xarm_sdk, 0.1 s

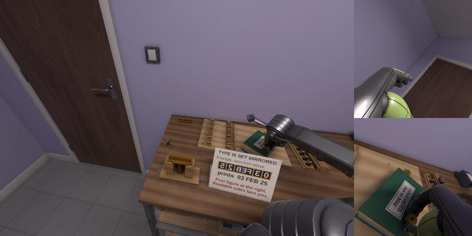R 246 -643 74, -1 -1 -100, 16 -99 0, 16, tips 15 32 124, 24 61 125, 6 64 125, -10 43 56, -22 42 51. L 341 378 493, 75 -65 12, -57 -73 -38, 96, tips 15 12 123, 21 -106 124, 4 -106 125, -13 -107 122, -28 -104 102. Base. Head -33 36. Camera 93 -48 574, 68 -44 -59, -54 -84 0
right.set_servo_cartesian([245.9, -643.1, 74.3, 179.8, 0.5, 9.0])
right.set_gripper_position(141)
right.move_thumb(14.8, 31.9, 123.9)
right.move_index(23.8, 61.5, 124.6)
right.move_middle(6.5, 64.1, 125.2)
right.move_ring(-10.0, 43.1, 55.7)
right.move_little(-21.8, 41.9, 50.5)
left.set_servo_cartesian([340.6, 377.9, 492.8, -72.0, -66.3, -147.6])
left.set_gripper_position(850)
left.move_thumb(15.0, 12.0, 123.1)
left.move_index(21.1, -105.6, 124.2)
left.move_middle(4.0, -106.2, 125.3)
left.move_ring(-12.6, -106.9, 121.5)
left.move_little(-28.1, -104.4, 102.2)
base.move(0.0, 0.0, 0.0)
head.move(-32.9, 36.0)

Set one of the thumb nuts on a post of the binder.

right.set_servo_cartesian([244.9, -645.4, 75.2, 179.8, 0.5, -18.5])
right.set_gripper_position(7)
right.move_thumb(15.8, 50.9, 116.9)
right.move_index(22.8, 55.5, 122.6)
right.move_middle(5.5, 52.1, 120.2)
right.move_ring(-10.1, 43.3, 55.6)
right.move_little(-21.4, 41.9, 50.5)
left.set_servo_cartesian([340.9, 377.2, 493.0, -72.0, -66.3, -147.6])
base.move(-0.2, -0.1, 0.0)
head.move(-32.8, 35.9)
